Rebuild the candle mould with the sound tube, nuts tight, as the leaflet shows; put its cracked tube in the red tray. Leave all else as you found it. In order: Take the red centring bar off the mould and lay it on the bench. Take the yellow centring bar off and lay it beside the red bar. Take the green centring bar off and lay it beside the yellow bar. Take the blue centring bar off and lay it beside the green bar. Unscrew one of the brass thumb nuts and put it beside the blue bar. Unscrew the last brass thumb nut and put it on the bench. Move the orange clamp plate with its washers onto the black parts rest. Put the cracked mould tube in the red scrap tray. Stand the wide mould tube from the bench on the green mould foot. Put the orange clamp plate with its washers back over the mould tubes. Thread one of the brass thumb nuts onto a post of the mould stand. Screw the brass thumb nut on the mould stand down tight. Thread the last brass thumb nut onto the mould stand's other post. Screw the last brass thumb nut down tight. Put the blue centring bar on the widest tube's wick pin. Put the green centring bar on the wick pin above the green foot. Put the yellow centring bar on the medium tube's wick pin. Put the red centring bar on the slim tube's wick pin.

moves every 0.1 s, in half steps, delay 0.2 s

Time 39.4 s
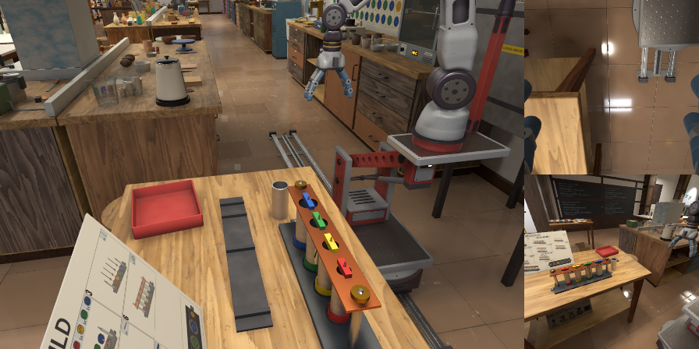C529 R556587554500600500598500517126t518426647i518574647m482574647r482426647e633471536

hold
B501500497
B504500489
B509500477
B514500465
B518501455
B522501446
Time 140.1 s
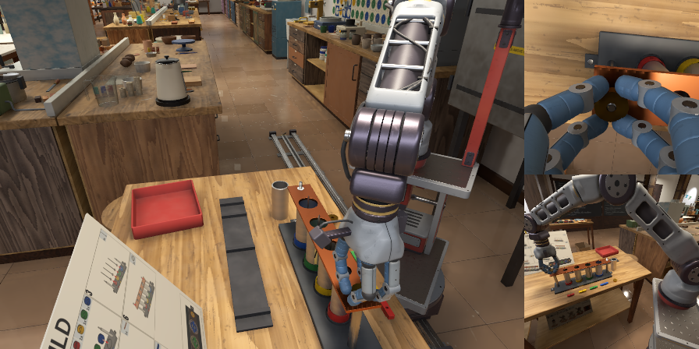C529 R535605348500600500461500592004t519491646i518510646m482507646r482489647e573509428

R500498500500382500500
R500498500498382499500
R500498500498382499500t499507497m500488495
R500498500500382500500
R500498500500382500500
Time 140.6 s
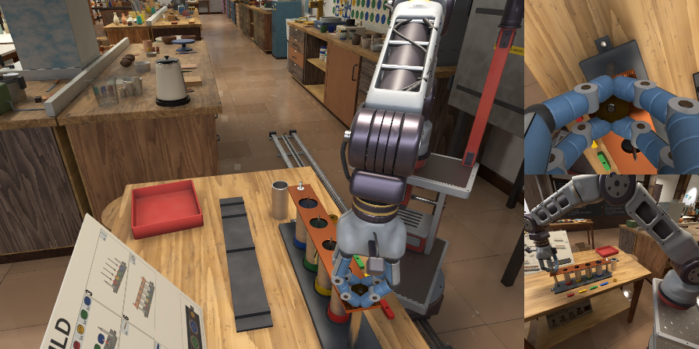C529 R535606348500600500400500508000t520496644i518507645m482506645r482493645e573509428

R500498500500382500500
R500498500500382500500
R502498501500382500500
R502498501500382500500
R500498500500382500500
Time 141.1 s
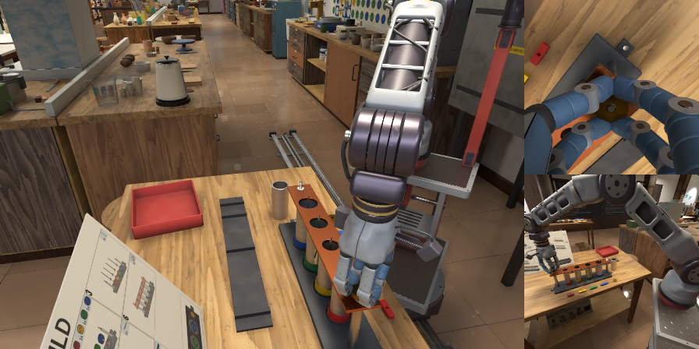C529 R535605348500600500447500415000t519496645i518507645m482505645r482493645e573509428

R500498500500382500500
R499498502500382500500
R499498502500382500500
R500498500500382500500
R500498500500382500500
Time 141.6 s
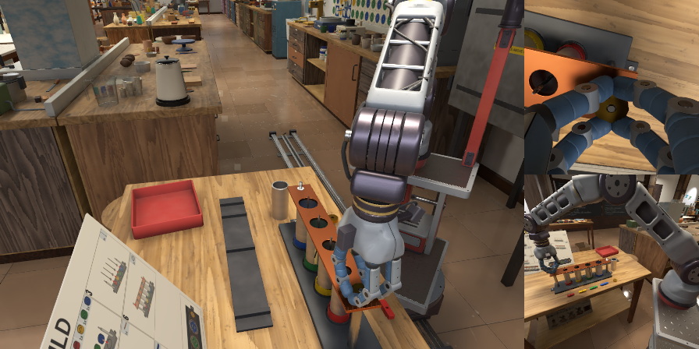C529 R535605348500600500551500414000t519496645i518507645m482505645r482493645e573509428

R500498500500380500500
R499498502500380500500
R499498502500382500500
R500498500500382500500
R500498500500382500500
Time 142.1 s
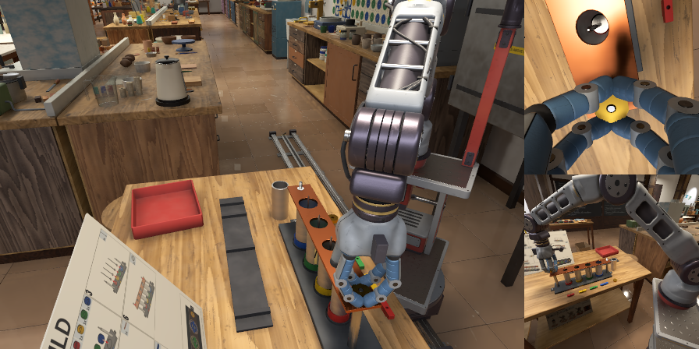C529 R535605348500600499600500507000t519496645i518507645m482505645r482493645e573509428

R500498500500390500500
R500498500500430500500
hold
hold
hold
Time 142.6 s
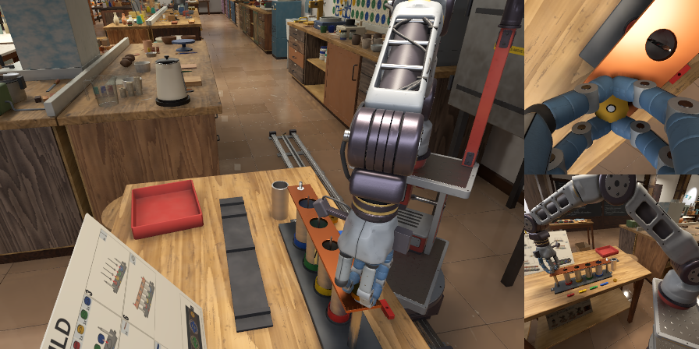C529 R535605348500600500560500580000t519496645i518507645m482505645r482493645e573509428

hold
hold
R500496500
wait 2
R500496500500502500500t499505498i500489495m500490495r500511495
R500496500500508500500t499499500i500496498m500497498r500504498
R500496500500522500500t499492501i500505500m500506500r500496500
R500498500500538500500t499490501i500508501m500508501r500493501
R500498500500570500500t499491501i500508501m500508501r500492501
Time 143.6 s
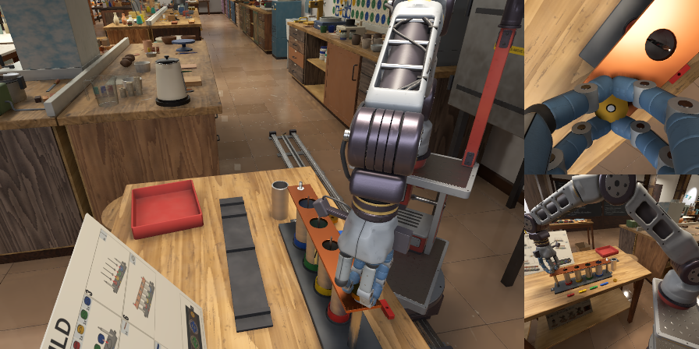C529 R535605348500600500564500577000t519494645i518507645m482507646r482492646e573509428

R500500500502600501500t500494501i500507502m500507501r500493501
R500500500502614501500t500499501m500502501
R500502500500616500500t500501500i500501500r500500501
R500500500500618500500i500499500m500499500r500502500
R500500500500618500500i500498500
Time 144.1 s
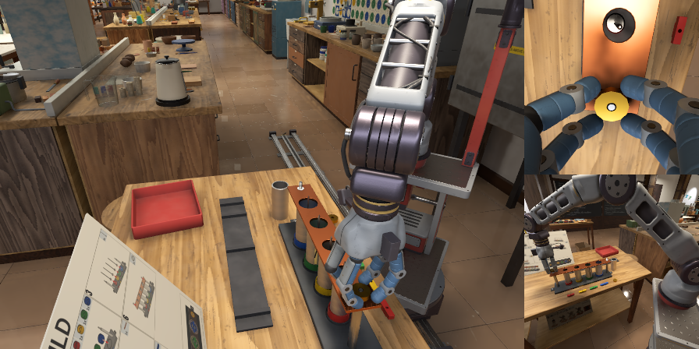C529 R535605348500600500598500518016t518484647i518516647m482516647r482484647e573509428

R500500500500618500500
R500500500500618500500
R500500500500618500500
R500500500500618500500
R500500500500618500500
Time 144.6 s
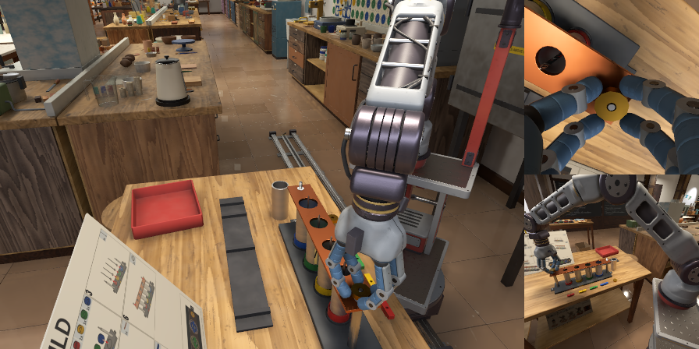C529 R535605348500600500561500421013t518485646i518515647m482515647r482485647e573509429

R500500500500618500500
R500500500500618500500
R500500500500618500500
R500500500500618500500
R500500500500618500500
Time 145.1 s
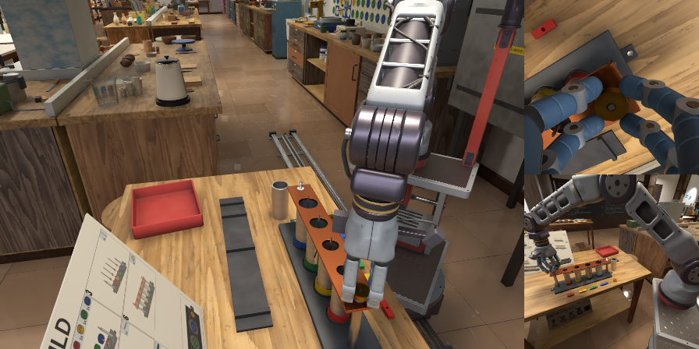C529 R535605348500600500448500415013t518485646i518514647m482515647r482485647e573509428

R500500500500618500500
R500500500500618500500
R500500500500618500500
R499500502500618500500
R499500502500618500500
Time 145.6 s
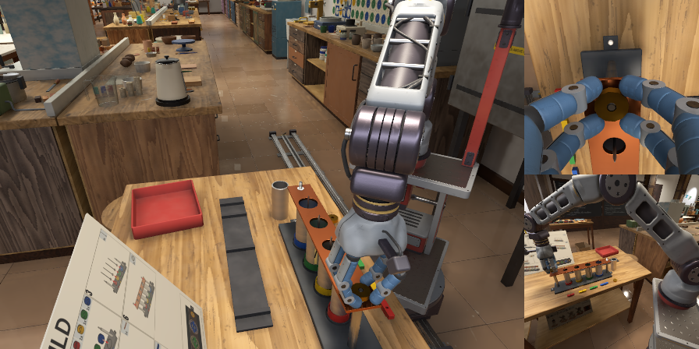C529 R535605348500600500400500496013t518485646i518514647m482515647r482485647e573509428

R500500500500616500500
R501500498500616500500
R500500500500618500500
R500500500500618500500
R500500500500610500500
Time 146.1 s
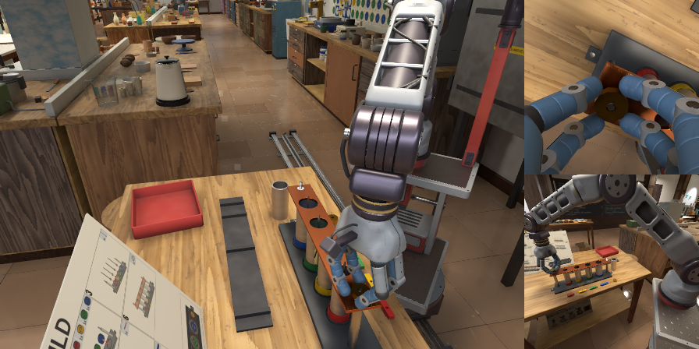C529 R535605348500600500450500587013t518485646i518514647m482515647r482485647e573509429

R500500500502570501500
R500500500502526501500
R500500500500504500500
hold
R500500500t500501500i500498500m500498500r500502500
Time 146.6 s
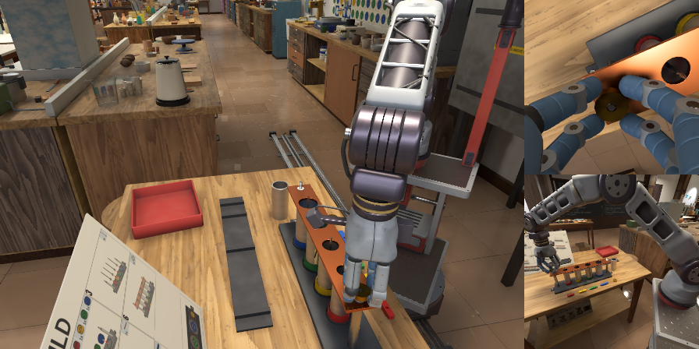C529 R535605348500600500523500597013t518485646i518514647m482515647r482485647e573509428

R500502500500496500500t500505500i500494500m500495500r500505500
R500500500500490500500m500495500r500505500
R500500500500478500500t500505500i500494500m500494500r500502500
R500500500500462500500t500505500i500499499m500494499r500500499
R500500500500430500500t500501500i500497499m500498499r500503499
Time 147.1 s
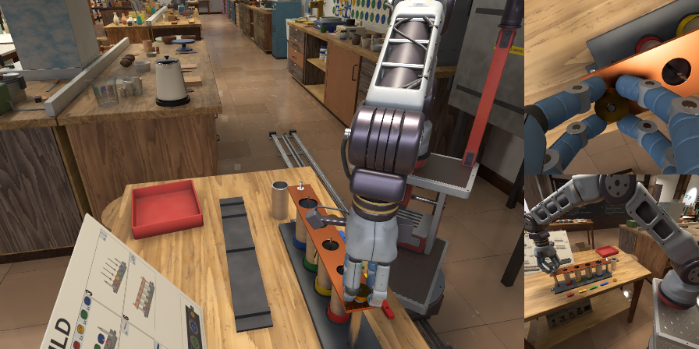C529 R535605348500600500520500598006t518489646i518511647m482511647r482488647e573509428

R500500500500400500500t500503498i500492497m500493497r500509497
R500500500500386500500t500506497i500487495m500489495r500514495
R500500500500382500500t500508496i500486493m500487494r500514494
R500498500500382500500i500487494r500512495
R500498500500382500500t499506497
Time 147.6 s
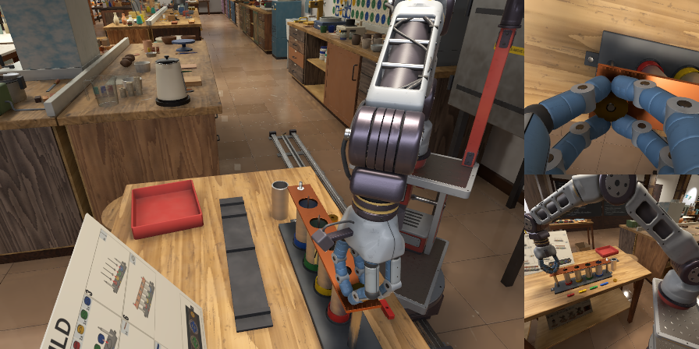C529 R535605348500600500451500587000t519493646i518507646m482507646r482492646e573509428

R501498498500382500500
R501498498498382499500
R500498500498382499500
R500498500500382500500
R500498500500382500500
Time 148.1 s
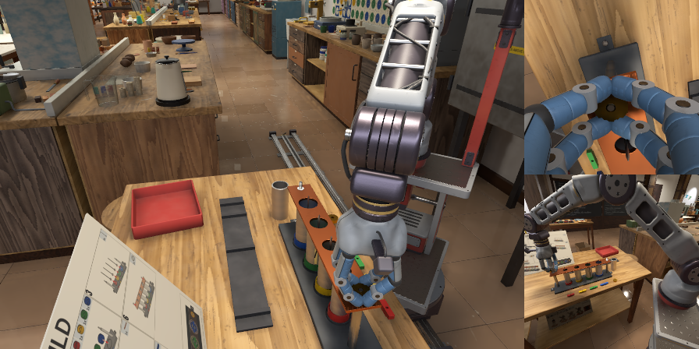C529 R535605348500600500400500497000t519494645i518506646m482505645r482493646e573509428

R502498501500382500500
R502498501500382500500
R502498501500382500500
R500498500500382500500
R500498500500382500500
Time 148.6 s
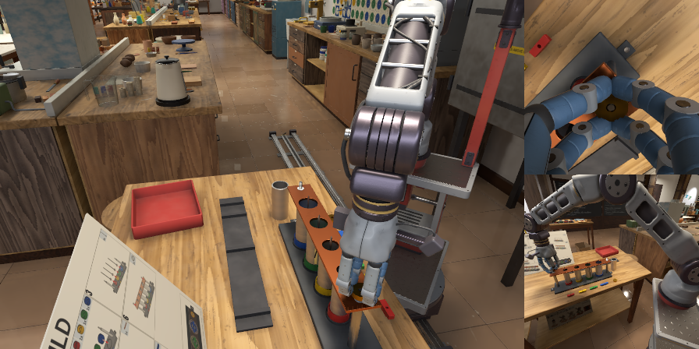C529 R535605348500600499457499410000t519494645i518506646m482505645r482493646e573509429

R499498502500382500500
R499498502500382500500
R499496502500382500500
R500496500500382500500
R500496500500382500500
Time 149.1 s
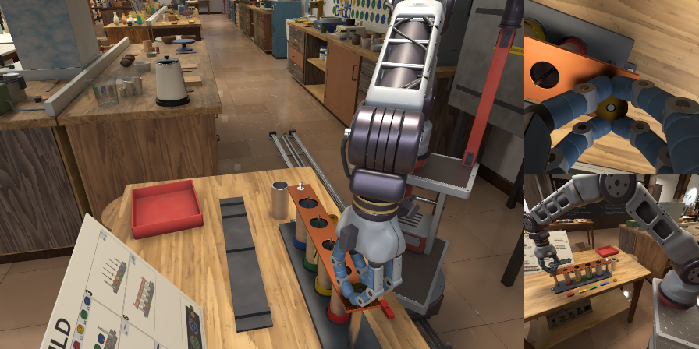C529 R535605348500600499561499420000t519494645i518506646m482505645r482493646e573509429

R499496502500382500500
R499498502500382500500
R500500500500382500500
R500500500499382502500
R500498500499390502500
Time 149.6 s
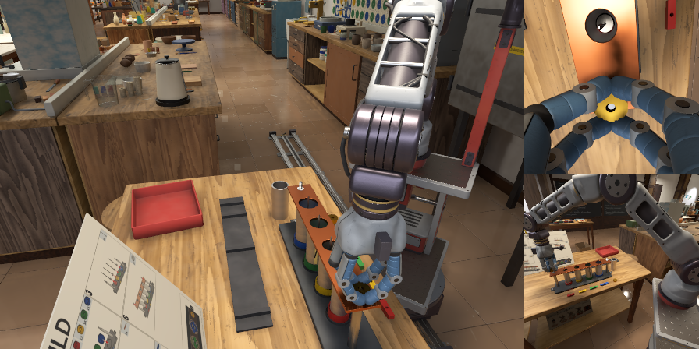C529 R535604348500600500598500517000t519494645i518506646m482505645r482493646e573509429

R500498500500430500500
R500500500500474500500
hold
R500500500500500500500
hold
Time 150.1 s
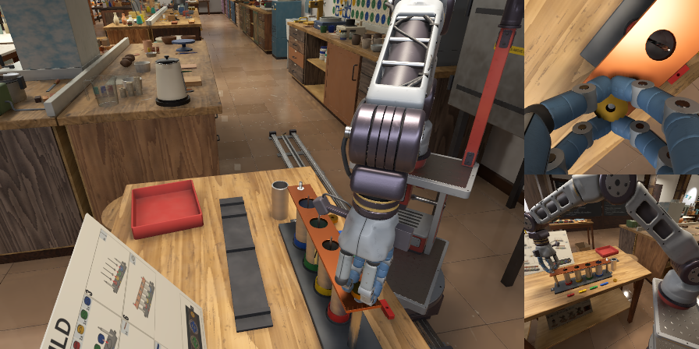C529 R535604348500600500560500580000t519494645i518506646m482505645r482493646e573509429

R500498500
R500494500
R500486500
R500476500
R502468501
R512476500
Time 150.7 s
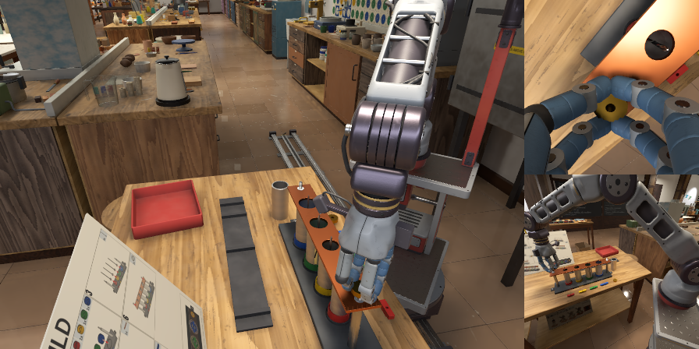C529 R535603348500600500560500580000t519494645i518505646m482505645r482493646e573509429

R527490498500502500500
R549512497500504500500
R567528499500506500500
R574546499500508500500
R571558499500508500500
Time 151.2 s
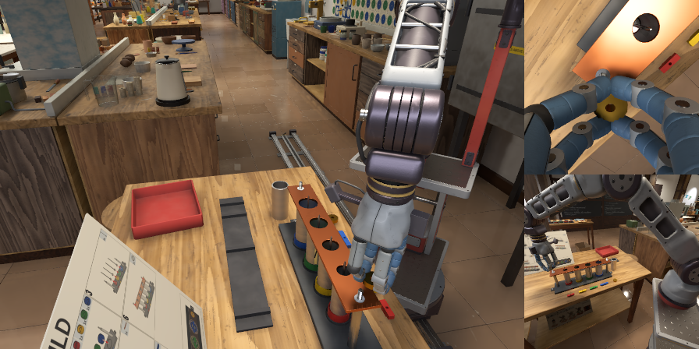C529 R540599348500600500561500579000t519494645i518505646m482505645r482493646e577506430

R558572498500508500500
R545582500500508500500
R532592498500508500500
R522594499500508500500
R512584500500506500500
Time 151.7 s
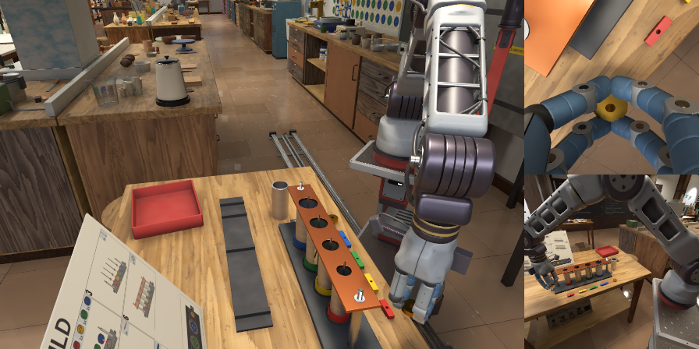C529 R557616347500600500567500574000t519494645i518505646m482505645r482493646e583507426

R504566500498504499500
R500546500
R500530500500502500500
R500518500
R500510500
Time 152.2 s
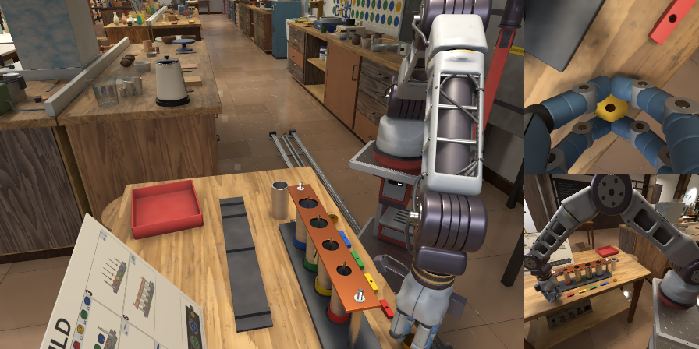C529 R560636347500600500570500571000t519494645i518505646m482505645r482493646e583516419

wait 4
R500502500
hold
hold
R500504500t499505498i500490496m500491496
Rt499495500i500501499m500502499r500499499
Rt499477502i500522502m500523502r500479502
Rt499465501i500536501m500536501r500465501
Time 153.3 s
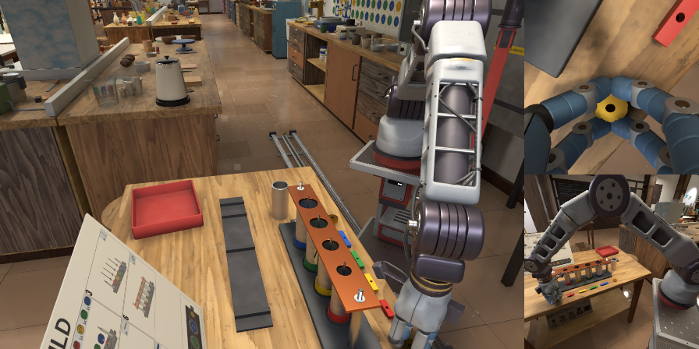C529 R560639347500600500571500571000t519494645i518505646m482505645r482493646e583517418

Rt500468501i500537501m500536501r500464501
Ri500528499m500525499r500473499
Rt500494500i500519498m500512499r500483498
R500500500i500512498m500502500r500490498
R500496500i500503499r500497499
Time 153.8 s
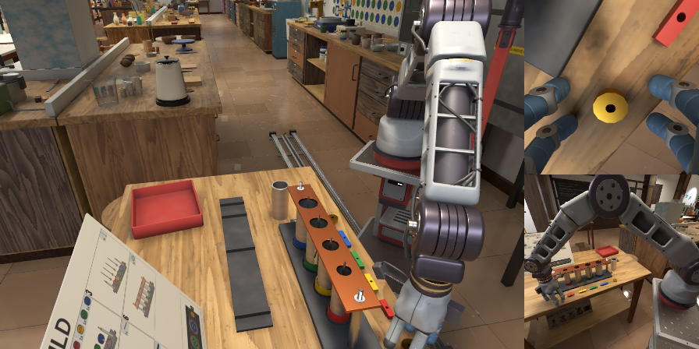C529 R560639347500600500571500571069t518457647i518542647m482542647r482457647e583518418

R500490500t500501500i500495501r500505501
R500482500i500493501m500499500r500507501
R500472500500504500500i500494501r500506501
R499454502500530500500
R498438503500562500500
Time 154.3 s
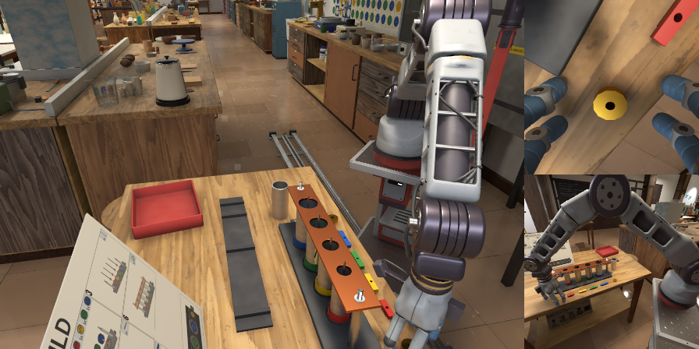C529 R560637347500600500571500571075t518456647i518547646m482544647r482453646e583517419

R495424508500586500500
R490418513500602500500
R486420519500608500500
R481426523501610498500
R475434529501610498500
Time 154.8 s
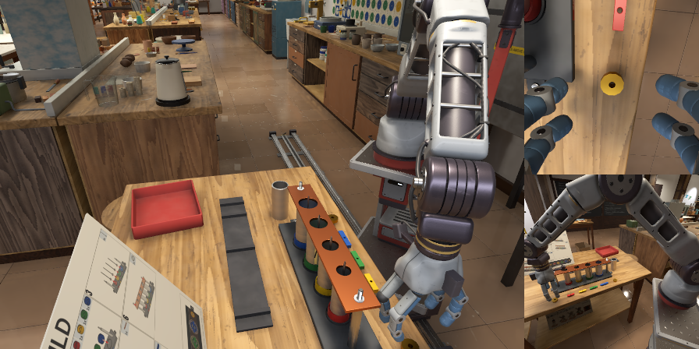C529 R559620349500600499598501518072t518457647i518544647m482544647r482456646e584507426

R468442537500610500500
R466452543500610500500
R463462548500610500500
R460472553501608498500
R456478555501608498500
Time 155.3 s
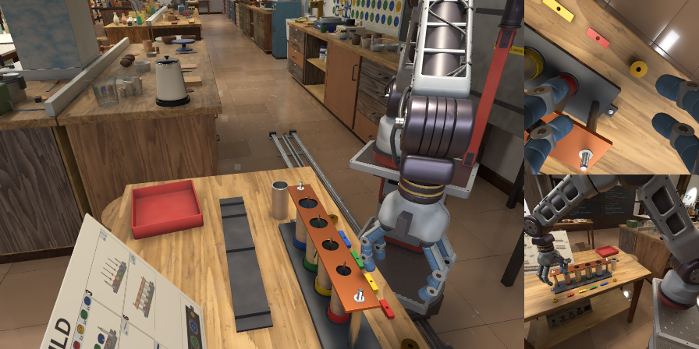C529 R552603358500600499567500425072t518457647i518544647m482544647r482457646e583497437

R454488556503610499500
R454496559502610501500
R453502560502608501500
R452506562500608500500
R449516563500608500500
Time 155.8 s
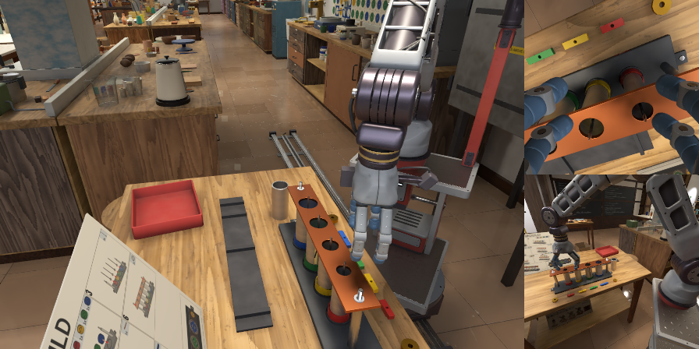C529 R541598373500600500471500404072t518457647i518544647m482544647r482456646e579491447

R452524562500604500500
R464536546502588501500
R478540528502568501500
R488536511500538500500
R497526505
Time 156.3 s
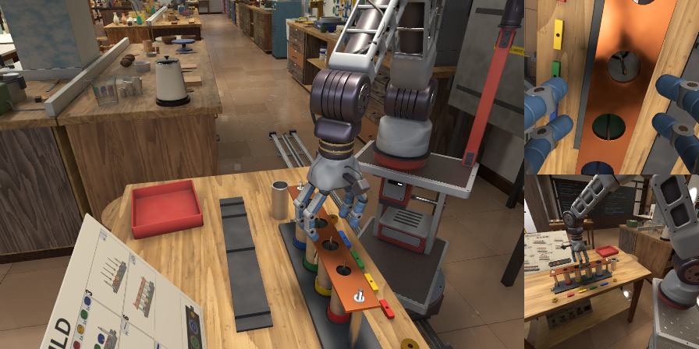C529 R529604389500600500406500467072t518457647i518544647m482544647r482456646e574488454

hold
R500504500
hold
hold
Rt500502500i500496500m500496500r500504500
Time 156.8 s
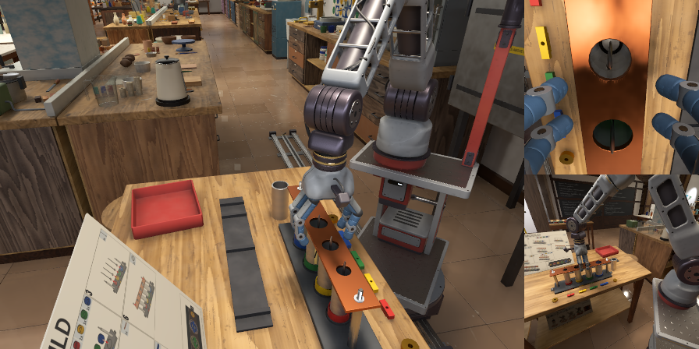C529 R527609390500600500401500483072t518457647i518544647m482544647r482456646e572490452

R498502499t500506500i500493500m500493500r500507500
Rt500509500i500490500m500490500r500510500
R500502500t500511500i500489500m500489500r500511500
R500502500t500511500i500489500m500489500r500507500
Rt500503499i500495499m500495499r500505499
Rt500510497i500486497m500486497r500515497
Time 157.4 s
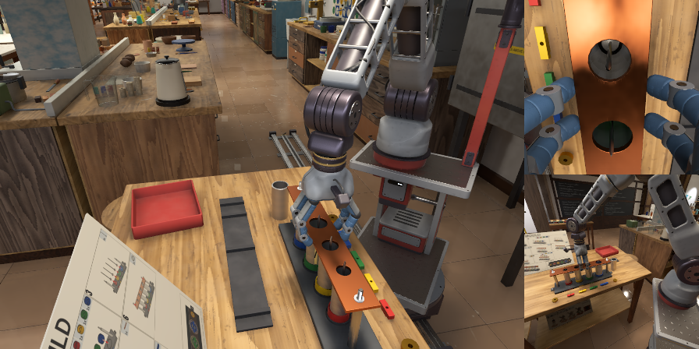C529 R527610390500600500401500483054t518465648i518535647m482535647r482465647e572490452

Rt500517495i500477493m500476493r500525493
R500502500t500518495i500476493m500476493r500526493
hold
Ri500477494
R500500500
R500496500
R500492500
R500484500
R500478500
R500472500
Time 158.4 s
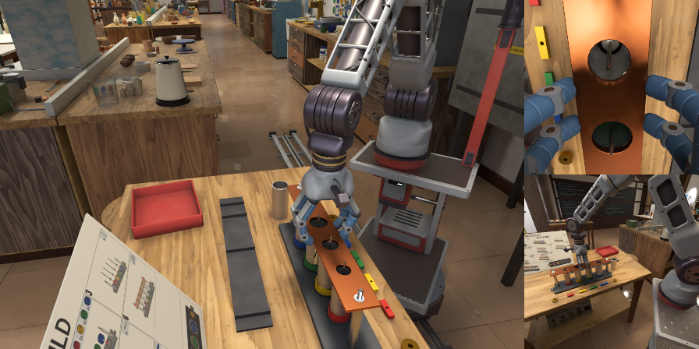C529 R527609390500600500401500483052t518465646i518534646m482534646r482465646e572490452

R500470500
R500470500
R500474500
R500478500
R500486500
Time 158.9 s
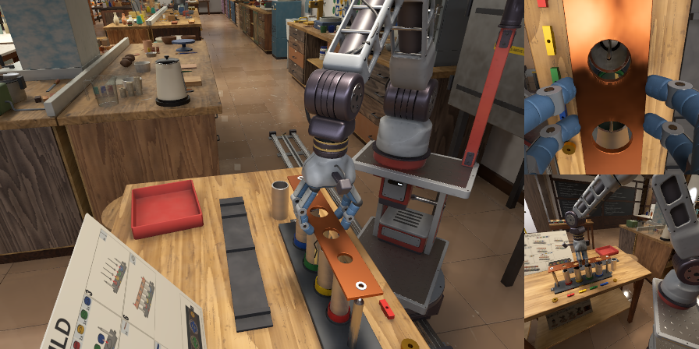C529 R527602390500600500401500483052t518465646i518534646m482534646r482465646e574488455

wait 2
R500498500
hold
R496492500
R489484503
R472486506
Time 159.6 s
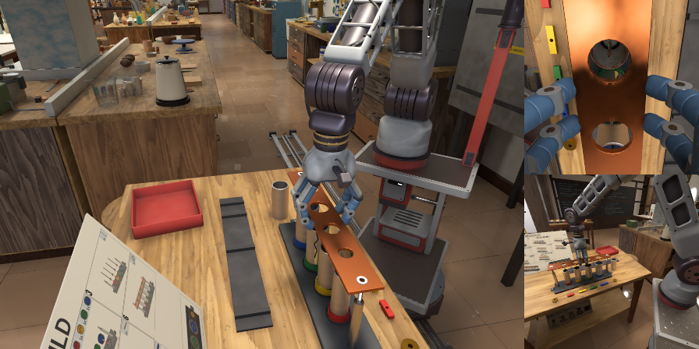C529 R527600390500600500401500483052t518465646i518534646m482534646r482465646e574487456

R450498512
R429514515
R417526519
R410538520
R410544520
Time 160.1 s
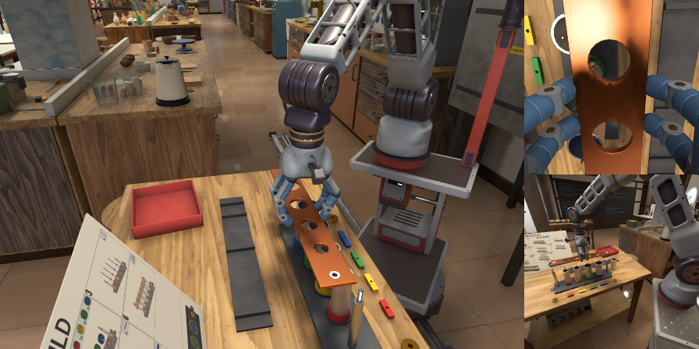C529 R515600393500600500401500483052t518465646i518534646m482534646r482465646e569489456

R416550518
R423558518
R431570516
R443578512
R461578509
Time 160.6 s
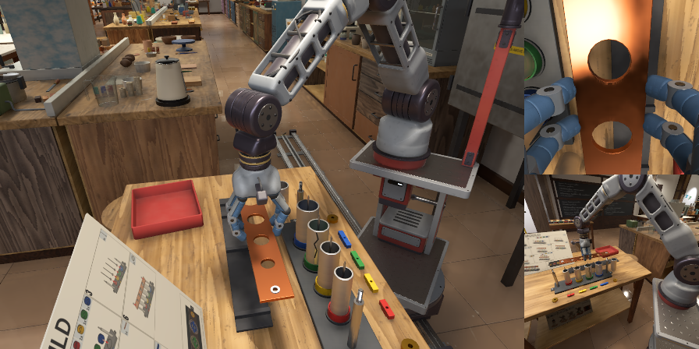C529 R492614398501600500401500483052t518465646i518534646m482534646r482465646e554500453

R480570506499500502500
R492556502
R497540501
R500526500
R500516500
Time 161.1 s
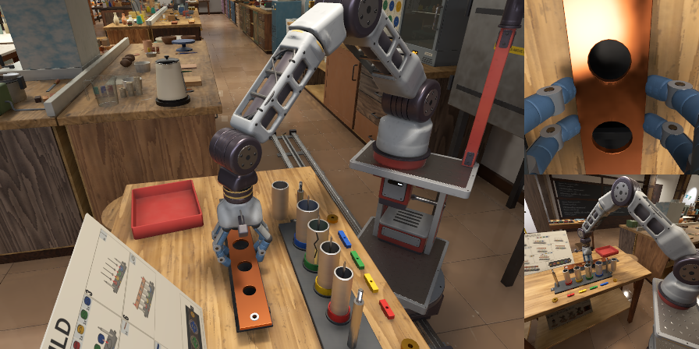C529 R485633400500600500401500483052t518465646i518534646m482534646r482465646e543512449

R500508500
R500504500
hold
hold
hold
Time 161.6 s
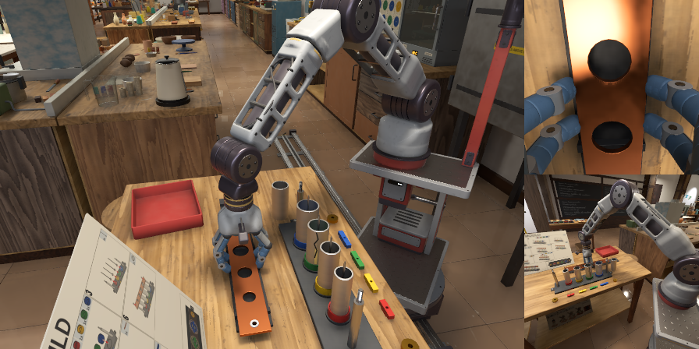C529 R485637400500600499401500483052t518465646i518534646m482534646r482465646e542514448

R500502500
R500504500
R500498500
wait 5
R500500500t500514497i500480495m500480495r500522495
Rt500506499i500491499m500491499r500509499
R500502500t500499500i500500501m500500501r500500501
Ri500501500m500501500r500499500
hold
Rt500499500i500500499m500500499r500500499
Rt500498500i500502500m500502500r500498500
Rt500497500i500503500m500503500r500497500
Rt500498500i500502500m500502500r500498500
R500496500i500502500m500502500
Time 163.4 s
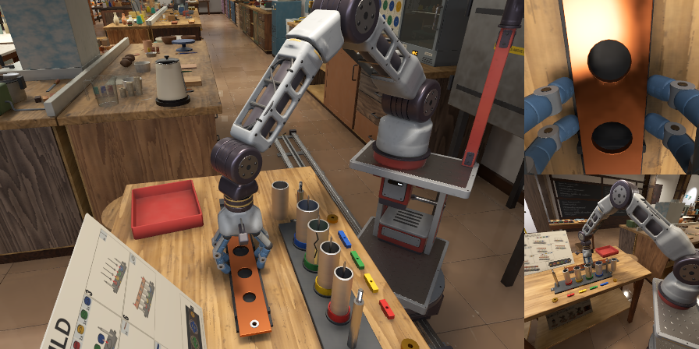C529 R485637400500600499401500483058t518462646i518537646m482537646r482462646e542514448

R500490500
R500482500
R500476500
R501462498
R503448499
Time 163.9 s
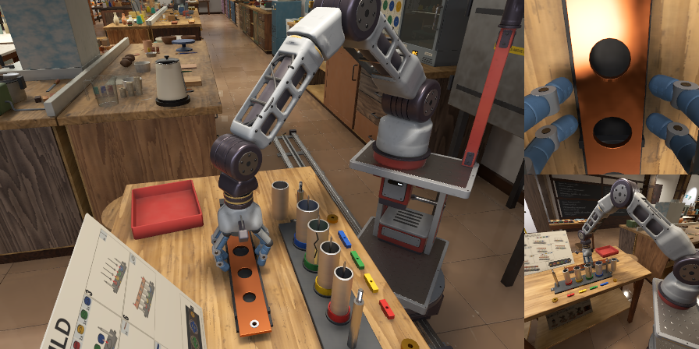C529 R485634400500600499401500483062t518461646i518539646m482539646r482461646e543513448

R512430500
R519414500
R534410498
R548416499
R562426499
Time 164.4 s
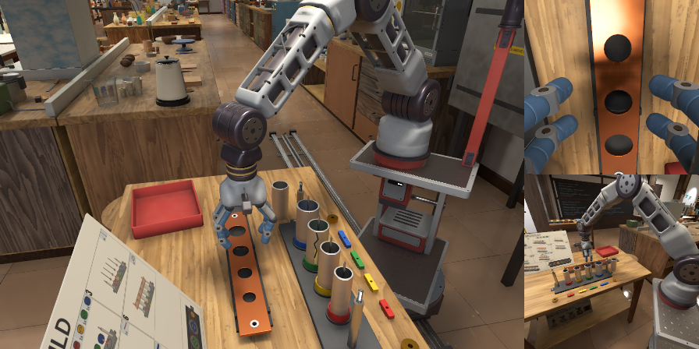C529 R488617400499600499401499483062t518461646i518539646m482539646r482461646e548505452

R573436496
R585450496
R591462498
R588480495
R580498496
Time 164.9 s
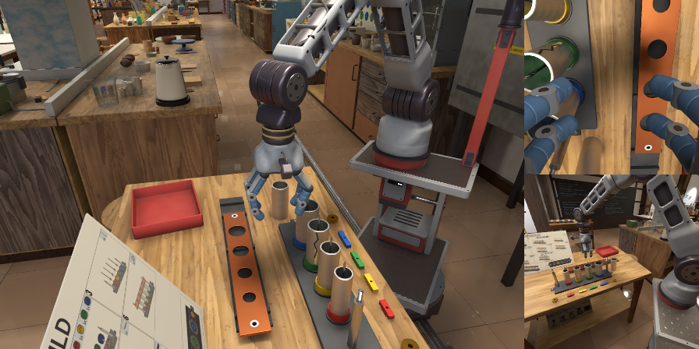C529 R507599399499600499401499483062t518461646i518539646m482539646r482461646e563491458

R565520498501500498500
R549538497
R529550499
R516552501
R504542500
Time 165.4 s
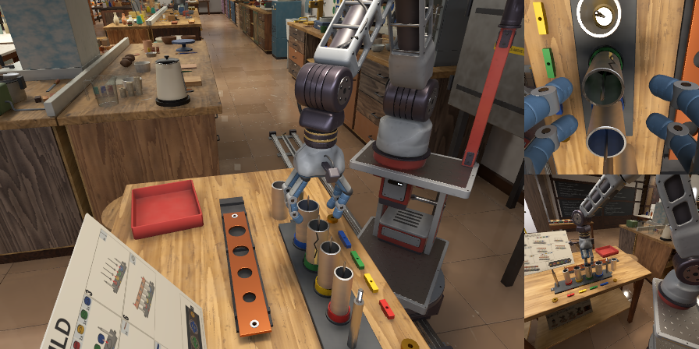C529 R525603398500600500401500483062t518461646i518539646m482539646r482461646e573486460

R501528498
R500514500
hold
hold
R500502500t500501500i500499500m500499500r500501500
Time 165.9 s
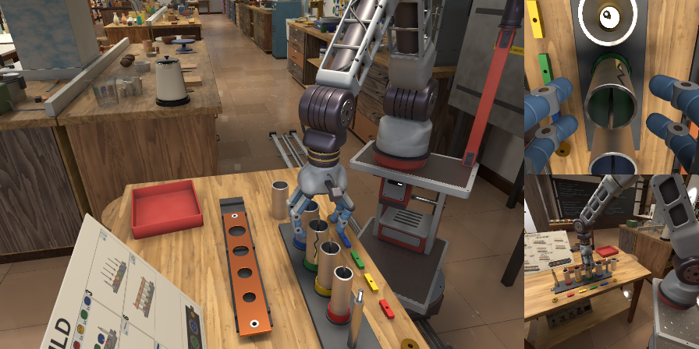C529 R526612398500600500401500483062t518461646i518539646m482539646r482461646e571488456

Rt500505500i500496500m500496500r500504500
R499504502i500495500m500495500r500505500
Rt500505500i500495500m500495500r500505500
R500504500t500505500i500495500m500495500r500505500
Rt500505500i500495500m500495500r500505500
R500504500t500505500i500495500m500495500r500505500
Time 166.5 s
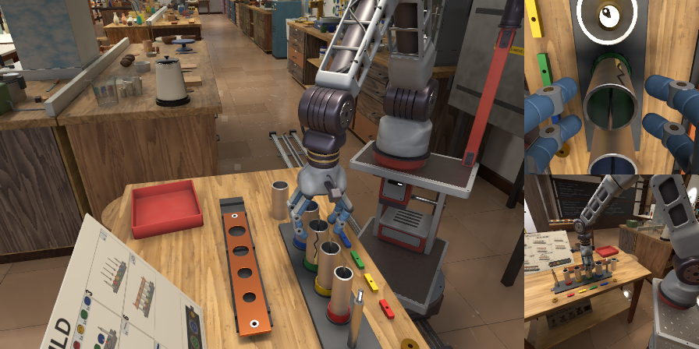C529 R526612398500600500401500483053t518466646i518535646m482535646r482465646e571489456

Rt500505500i500495500m500495500r500505500
R500504500t500505500i500495500m500495500r500505500
Rt500505500i500495500m500495500r500504500
R500504500t500505500i500495500m500495500r500504500
Rt500505500i500495500m500495500r500504500
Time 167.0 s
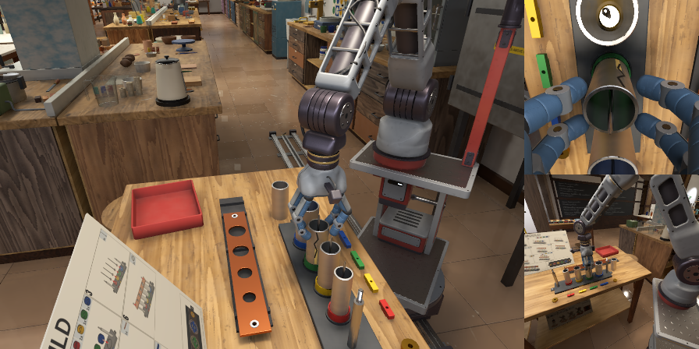C529 R526613398500600500401500483038t518474646i518527646m482527646r482472646e571489455

R500502500t500505500i500495500m500495500r500504500
Rt500499500i500500501m500501500r500504500
Rt500502500i500498500m500498500r500501500
Rt500507498i500492497m500492498r500507498
Rt500511496i500485495m500485495r500512496
R500498500t500509497i500487496m500487496
R500492500r500510497
